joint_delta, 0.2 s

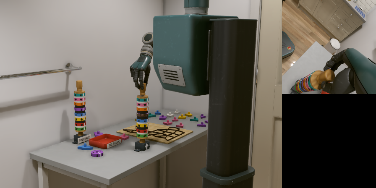R joints 91 45 -97 72 129 -84 -90, 556 -181 300, 0 0 -100, -40 92 0, 22, tips 14 27 124, 24 64 126, 6 64 125, -10 43 56, -22 42 51. Torso joints 783. Base. Camera -722 771 557, 79 -58 -18, -59 -81 0

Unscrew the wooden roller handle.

R501401493390471316249485t503516496i499490497m500493497r500500500l500500500 T498 B500500500
